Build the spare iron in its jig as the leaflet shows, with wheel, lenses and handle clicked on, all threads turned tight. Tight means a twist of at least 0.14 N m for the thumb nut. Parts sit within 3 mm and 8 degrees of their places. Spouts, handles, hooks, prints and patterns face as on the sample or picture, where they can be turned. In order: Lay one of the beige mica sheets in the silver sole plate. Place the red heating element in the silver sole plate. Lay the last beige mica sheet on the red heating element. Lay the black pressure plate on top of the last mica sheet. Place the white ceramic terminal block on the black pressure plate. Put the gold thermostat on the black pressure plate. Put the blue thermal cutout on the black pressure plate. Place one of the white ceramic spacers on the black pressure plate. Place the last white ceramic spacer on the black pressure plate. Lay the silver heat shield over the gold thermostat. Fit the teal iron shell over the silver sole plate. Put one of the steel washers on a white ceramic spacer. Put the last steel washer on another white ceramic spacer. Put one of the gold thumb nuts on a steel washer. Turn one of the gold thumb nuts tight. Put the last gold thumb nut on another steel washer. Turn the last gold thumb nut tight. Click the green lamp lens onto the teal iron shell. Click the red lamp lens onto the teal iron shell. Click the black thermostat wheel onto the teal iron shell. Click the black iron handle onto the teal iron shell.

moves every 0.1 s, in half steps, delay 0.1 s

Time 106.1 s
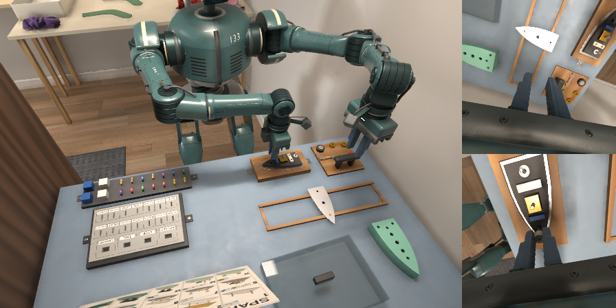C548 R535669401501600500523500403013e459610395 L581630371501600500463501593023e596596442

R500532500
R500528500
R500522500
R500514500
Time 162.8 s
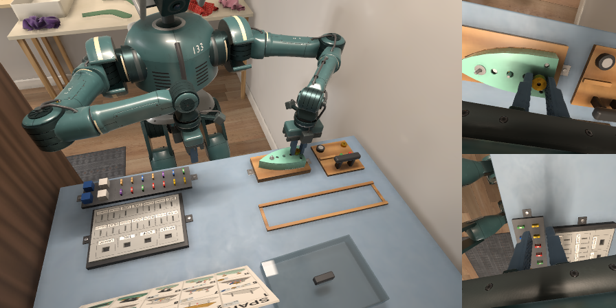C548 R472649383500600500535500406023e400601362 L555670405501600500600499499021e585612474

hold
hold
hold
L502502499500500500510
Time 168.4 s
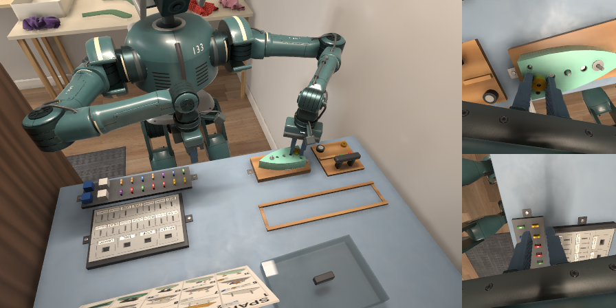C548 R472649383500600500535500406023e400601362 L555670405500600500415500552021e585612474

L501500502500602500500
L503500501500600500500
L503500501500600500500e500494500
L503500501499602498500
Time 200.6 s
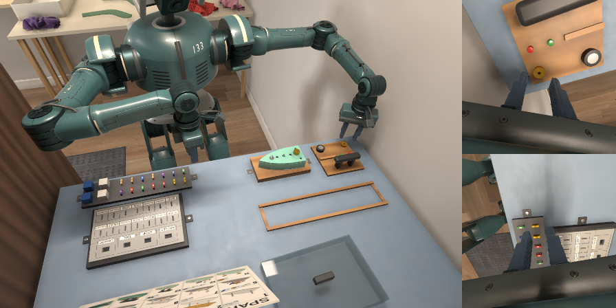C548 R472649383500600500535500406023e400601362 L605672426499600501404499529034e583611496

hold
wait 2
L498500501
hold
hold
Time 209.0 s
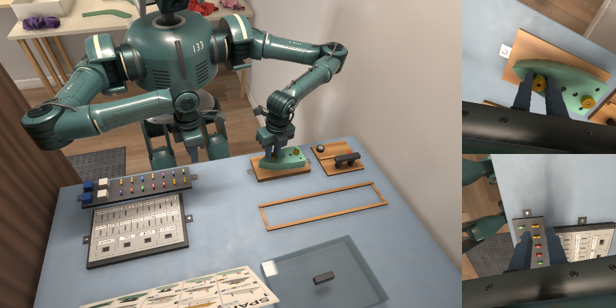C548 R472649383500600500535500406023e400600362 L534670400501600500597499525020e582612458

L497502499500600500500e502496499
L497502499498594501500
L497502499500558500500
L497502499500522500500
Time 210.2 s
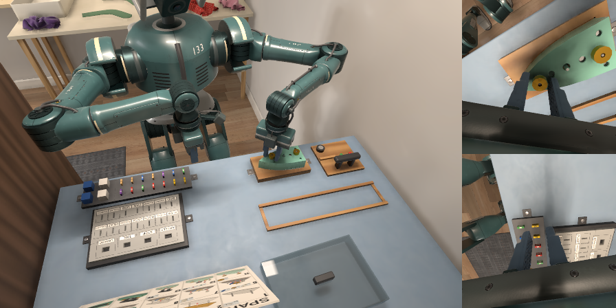C548 R472649383500600500535500406023e400601362 L534670400501600500589499454030e582612458

L500500500500414500500
L500500500500394500500
L502500499500390500500
L502500499500392500500e500498500
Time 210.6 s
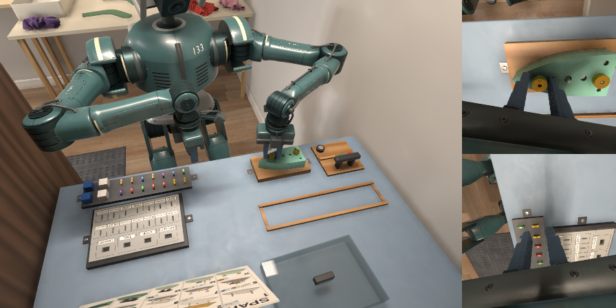C548 R472649383500600500535500406023e400601362 L533670400501600500598499517030e582613458

L500500500500392500500
L500500500500390500500
L500500500500390500500e499496498
L500500500500392500500
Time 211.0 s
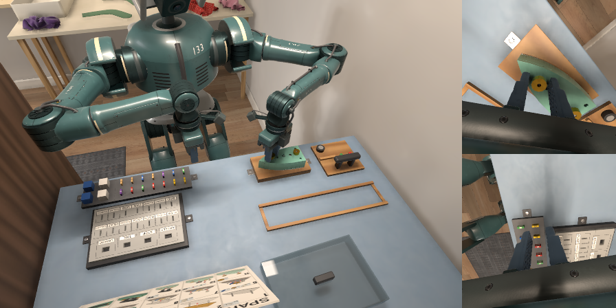C548 R472649383500600500535500406023e400601362 L534670400501600500553500585030e582613458

L500500500500392500500
L500500500500390500500
L500500500500390500500
L500500500500392500500
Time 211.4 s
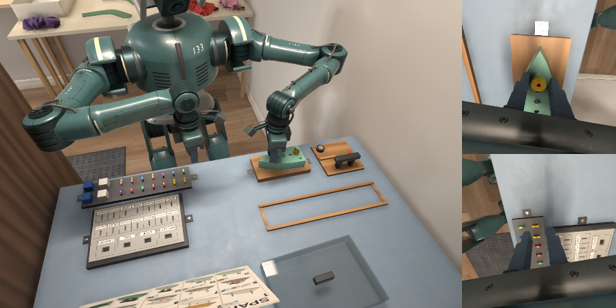C548 R472649383500600500535500406023e400601362 L534670400501600500473500596030e582614458

L500500500500392500500e499498498
L500500500500390500500
L500500500501390502500
L500500500501392502500
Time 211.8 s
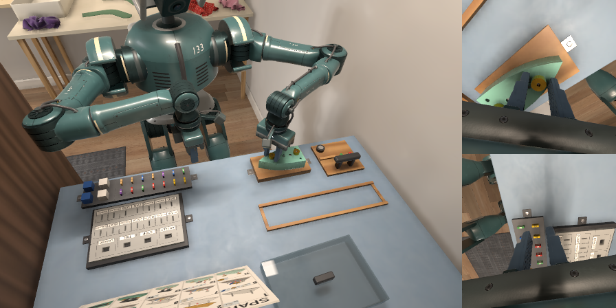C548 R472649383500600500535500406023e400601362 L534670400501600500411501545030e582614458

L500500500500392500500e499496498
L500500500500390500500
L500500500500390500500
L500500500500390500500
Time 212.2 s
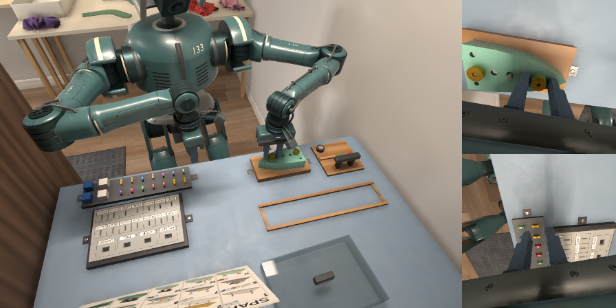C548 R472649383500600500535500406023e400601362 L534670400501600500411501454030e582614458

L500500500500392500500
L498500501500392500500e499498498
L500500500500390500500
L500500500500390500500
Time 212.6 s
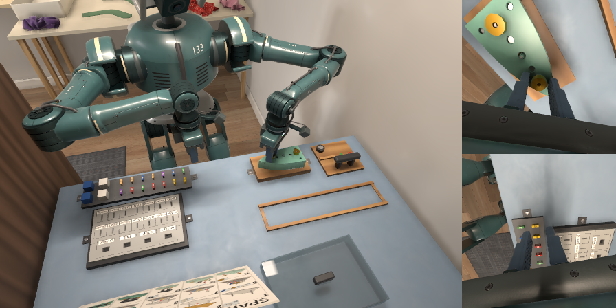C548 R472649383500600500535500406023e400601362 L534670400501600500464501407030e582614458

L500500500500398500500
L500500500498438501500
L500500500498480501500
hold
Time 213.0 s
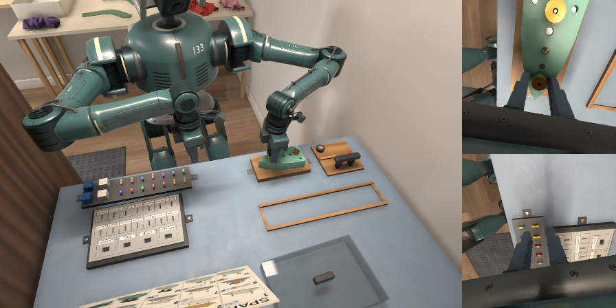C548 R472649383500600500535500406023e400601362 L534670400501600500522499403030e582615458

L500500500500500500492
hold
L500500500500500500492
L500500500500500500492
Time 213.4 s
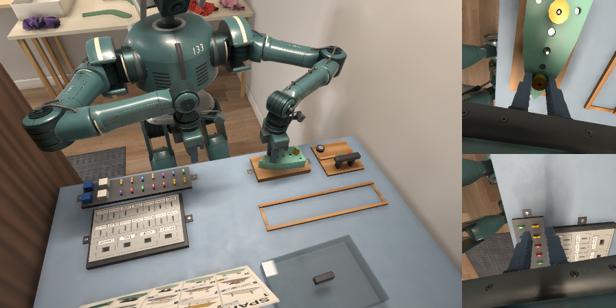C548 R472649383500600500535500406023e400601362 L534670400501600500523499403021e582615458

hold
hold
L500500500500508500492
L500500500500546500500e499492498
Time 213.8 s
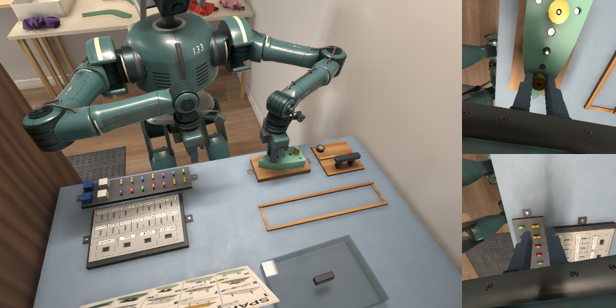C548 R472649383500600500535500406023e400601362 L534670400501600500520499402020e582615458

L500500500500588500500
L500500500500606500500
L500500500500608500500
L500500500500608500500e498492496
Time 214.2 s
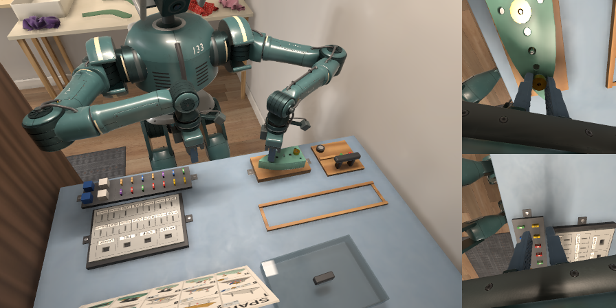C548 R472649383500600500535500406023e400601362 L534670400500600500458500409020e582615458

L499500498499610498500
L499500498499610498500
L499500498500610500500
L499500498500610500500
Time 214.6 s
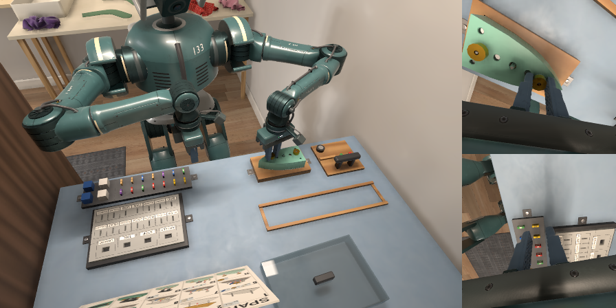C548 R472649383499600500535500406023e400601362 L534670400500600500405500470020e582614458

L499500498499610498500e498498496
L499500498499608498500
L499500498500608500500
L499500498500610500500e503494501
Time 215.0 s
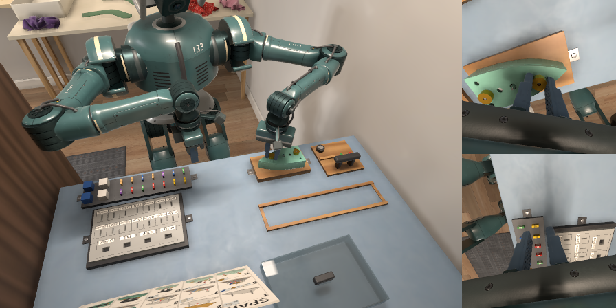C548 R472649383500600500535500406023e400601362 L534670400501600500419500559020e582614458

L497500499498610501500
L497500499498610501500
L497500499498610501500
L497500499498610501500e501494502
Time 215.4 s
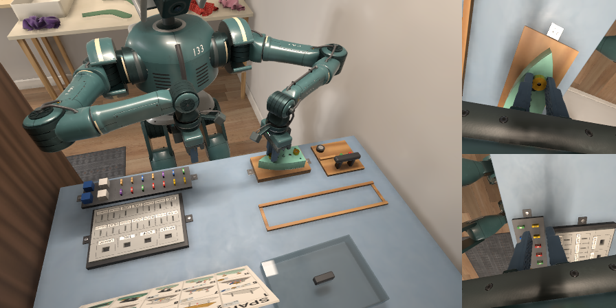C548 R472649383500600500535500406023e400601362 L534670400501600500490500599020e582613458

L497500499498610501500
L498500501498610501500
L498500501498608501500
L498500501500608500500
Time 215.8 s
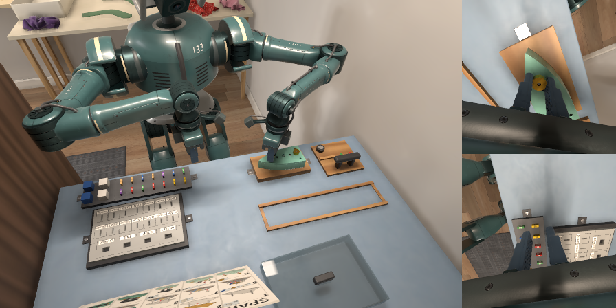C548 R472649383499600500535500406023e400601362 L534670400501600500559500581020e582613458

L498500501500610500500e499496498
L498500501498610501500
L498500501498610501500
L498500501500608500500
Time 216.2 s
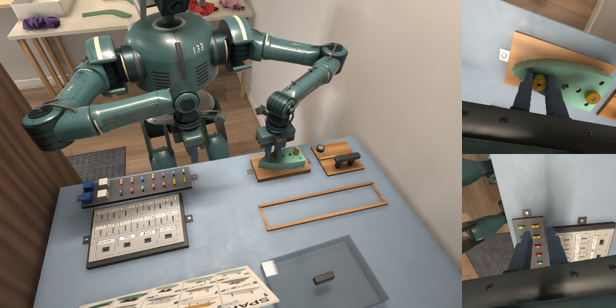C548 R472649383500600500535500406023e400601362 L534670400501600500599499511020e582613458

Re498500501 L498500501500602500500e500494500
L500500500500564500500
hold
hold
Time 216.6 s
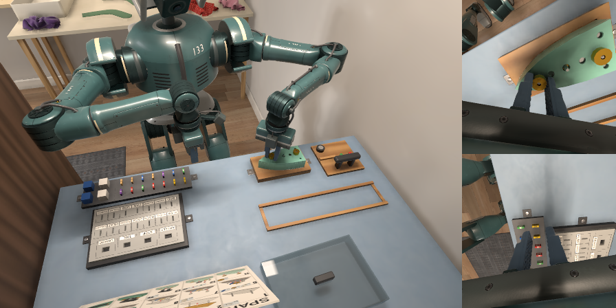C548 R472649383500600500535500406023e400601362 L534670400500600500588500453020e582612458

L500498500500500500500
hold
L500498500500500500510
hold
hold
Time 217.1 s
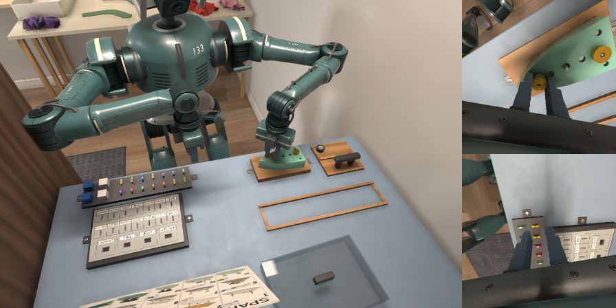C548 R472649383500600500535500406023e400601362 L534670400500600500588500453030e582612458

hold
L500502500500492500500
L500502500500454500500
L501500502500412500500
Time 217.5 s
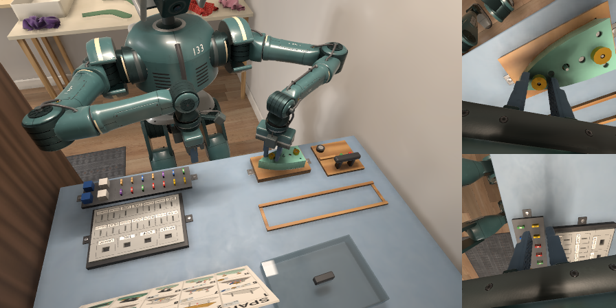C548 R472649383500600500535500406023e400601362 L534670400500600500597500476030e582612458

L501500502500394500500
L500500500500392500500e500500500
L499500498500392500500
L499500498500392500500
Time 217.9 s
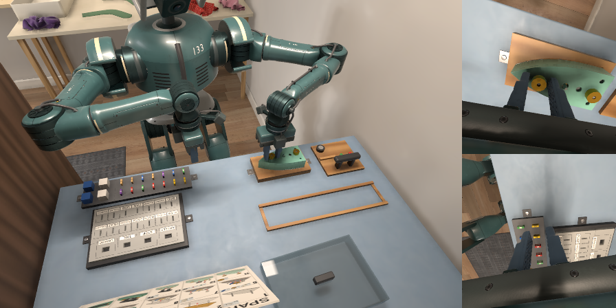C548 R472649383500600500535500406023e400600362 L534670400501600500589500546030e582613458

L500500500500390500500e499500498
L500500500500390500500
L500500500500390500500
L500500500501392502500e500498500
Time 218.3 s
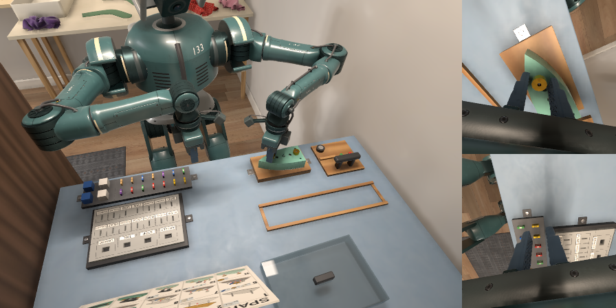C548 R472649383500600500535500406023e400601362 L534670400501600500525500597030e582613458

L500500500501392502500
L500500500500390500500
L500500500500390500500
L500500500500392500500
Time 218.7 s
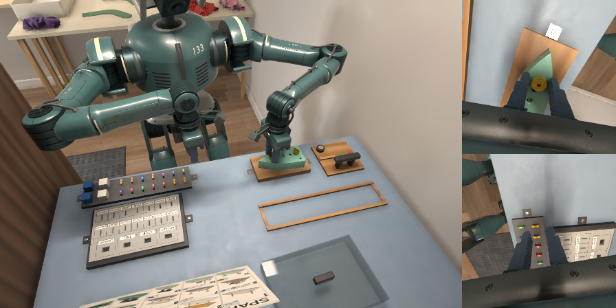C548 R472649383500600500535500406023e400601362 L533670400501600500445501583030e582614458

L501500502500392500500e500494500
L501500502501390502500
L500500500501390502500
L500500500500392500500
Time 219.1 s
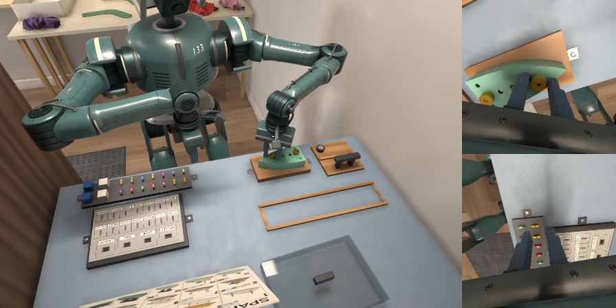C548 R472649383500600500535500406023e400601362 L534670400500600500400500505030e582613458

L500500500500392500500
L500500500500390500500
L500500500501390502500e500496500
L500500500501390502500
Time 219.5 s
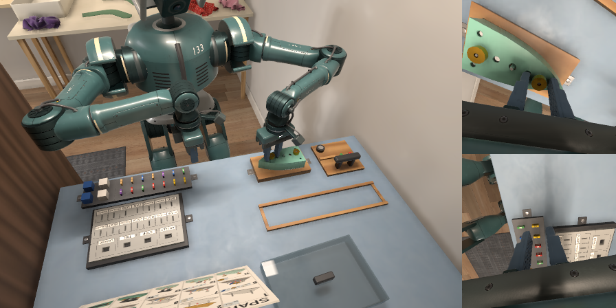C548 R472649383500600500535500406023e400601362 L533670400500600500422500437030e582614458

L500500500500390500500
L500500500500392500500
L500500500500392500500
L500500500500398500500e500500500
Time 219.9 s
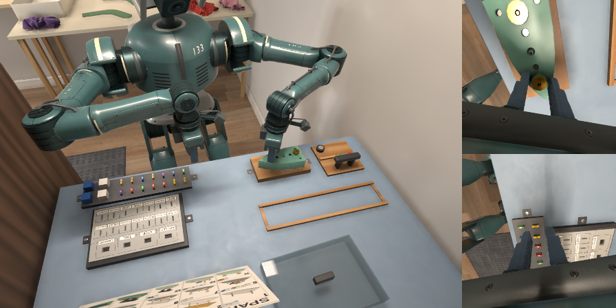C548 R472649383500600500535500406023e400601362 L534670400501600500495500400030e582615458

L500500500500438500500
L500500500500480500500
hold
L499500498500500500492
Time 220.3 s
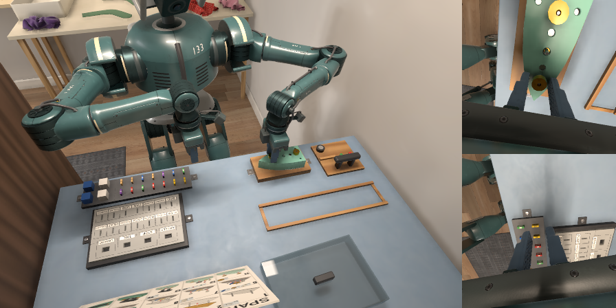C548 R472649383500600500535500406023e400600362 L534670400501600500522500403030e582615458

hold
L500500500
L500500500500500500492
hold
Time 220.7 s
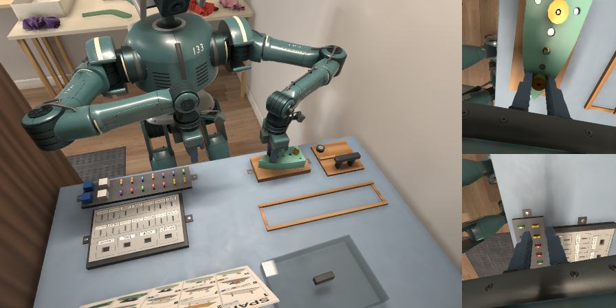C548 R472649383500600500535500406023e400600362 L534670400501600500523500403020e582615458

L500500500
L500500500500508500500
L500500500500546500492
L500500500500588500500
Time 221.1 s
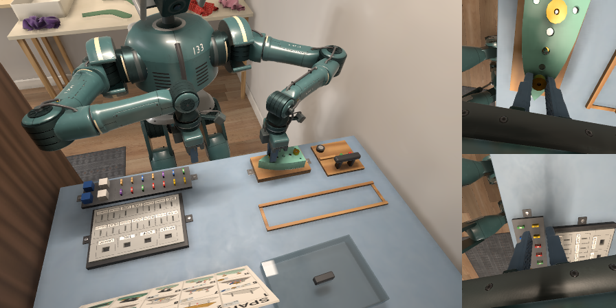C548 R472649383500600500535500406023e400600362 L534670400501600500508500400020e582615458

L500500500500606500500e500496500
L500500500500608500500
L500500500500608500500
L500500500500610500500e499496498
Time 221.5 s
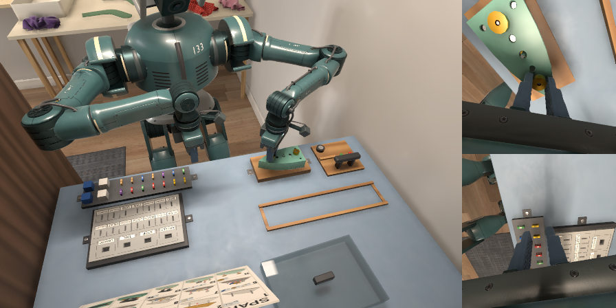C548 R472649383500600500535500406023e400600362 L534670400501600500425500434020e582614458

L500500500500610500500
L500500500500608500500
L500500500500608500500
L500500500500610500500e499496498
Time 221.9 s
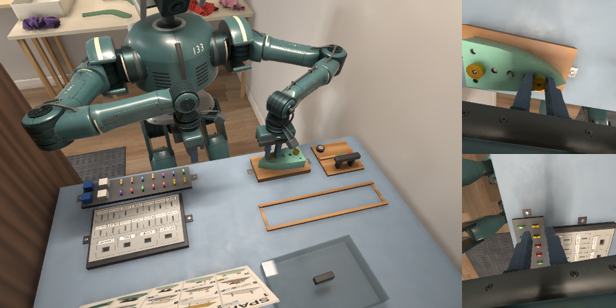C548 R472649383499600500535500406023e400600362 L534670400501600500400501500020e582614458

L499500498500610500500
L499500498500610500500
L499500498500610500500e503494501
L500500500500608500500
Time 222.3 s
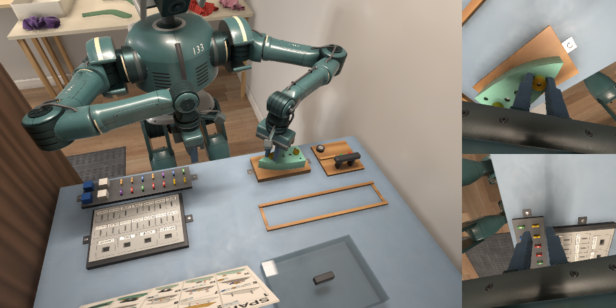C548 R472649383499600500535500406023e400601362 L534670400501600500442500581020e582613458

L500500500498608501500
L500500500498610501500
L500500500499610498500e499494498
L500498500499610498500
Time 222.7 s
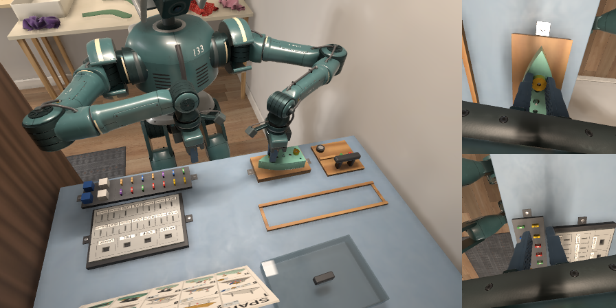C548 R472649383499600500535500406023e400601362 L534670400501600500511500599020e582613458

L500498500500610500500
L500498500500608500500
L500498500498608501500
L500498500498608501500e502492504
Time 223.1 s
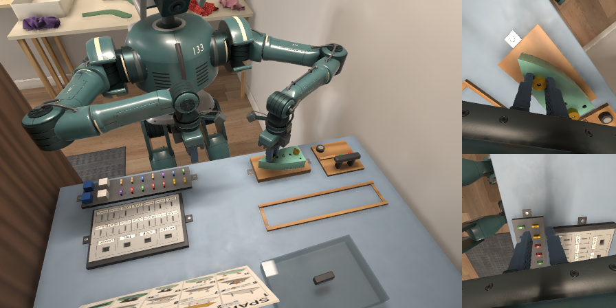C548 R472649383500600500535500406023e400601362 L534670400501600500586500550020e582613458

L500498500500610500500
L500498500500610500500
L500498500500608500500
L500498500500600500500
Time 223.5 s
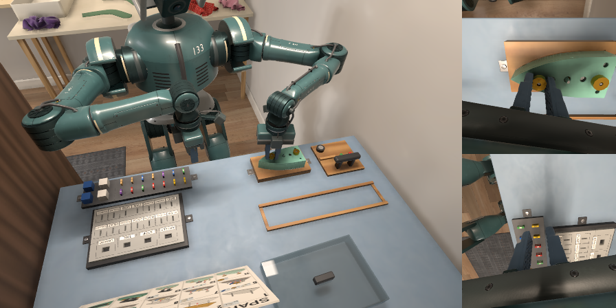C548 R472649383500600500535500406023e400601362 L534670400501600500598500480020e582613458

L500498500500564500500
hold
hold
L500498500500500500500
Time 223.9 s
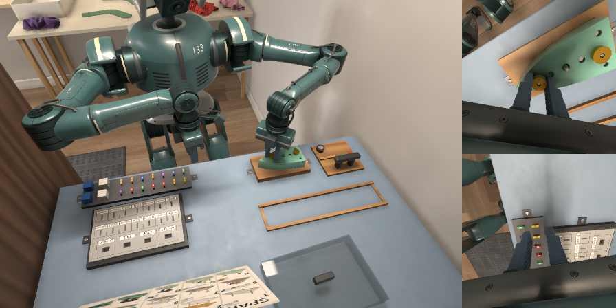C548 R472649383500600500535500406023e400601362 L534670400501600500588500453020e582613458

L500498500500500500510
hold
hold
hold
L500502500500492500500e499494498
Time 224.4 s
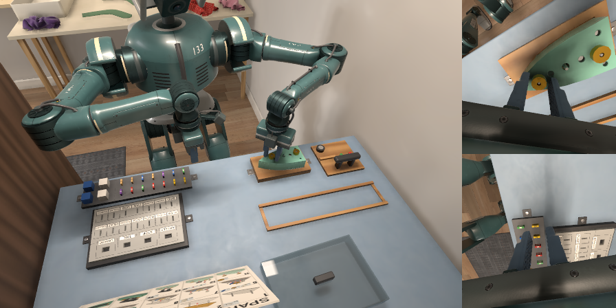C548 R472649383500600500535500406023e400601362 L534670400501600500588500453030e582613458

L500500500500454500500e500494500
L498500501500414500500
L498500501500394500500
L500500500500390500500
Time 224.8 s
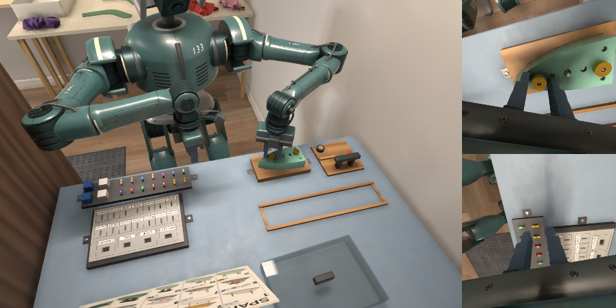C548 R472649383500600500535500406023e400600362 L533670400501600500600499507030e582613458

L500500500500390500500e500498500
L500500500500392500500
L500500500500392500500
L500502500500390500500
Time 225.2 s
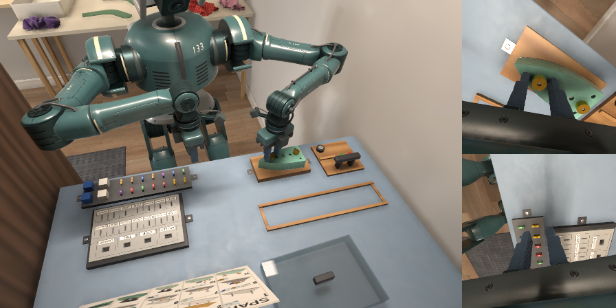C548 R472649383500600500535500406023e400600362 L533670400501600500562500578030e582613458

L500500500500390500500e499500498
L500500500500392500500
L500498500500392500500
L500500500501392502500e499494498
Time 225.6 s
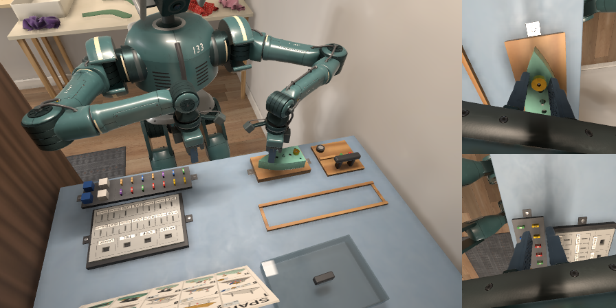C548 R472649383500600500535500406023e400600362 L533670400501600500484500599030e582614458

L500500500501390502500
L502500499500390500500
L500500500500392500500
L500500500500392500500
